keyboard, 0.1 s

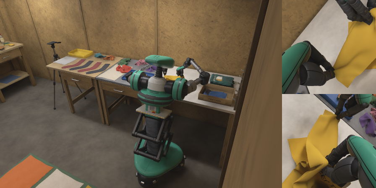R 373 1070 2044, 3 100 -2, -88 4 47, 0, tips 16 38 124, 21 52 126, 5 52 125, -13 47 122, -28 49 109. L 213 1062 2095, 2 100 2, -73 3 -68, 0, tips 14 -43 125, 17 -52 126, 6 -45 63, -10 -43 56, -22 -42 51. Base. Camera 1164, -3 53 85, 100 5 0

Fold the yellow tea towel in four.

R> a9 f9 w5 L> a10 f4 w5
